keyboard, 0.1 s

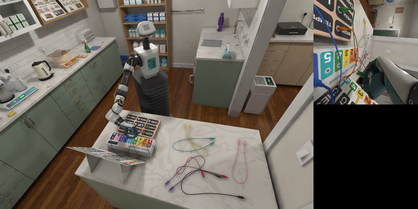R -246 870 599, 19 62 -76, 97 0 24, 0, tips 17 38 105, 19 53 107, 7 45 63, -10 42 56, -22 42 51. Base. Camera 1898, -6 68 73, 100 9 0

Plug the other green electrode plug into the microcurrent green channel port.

> d1 f12
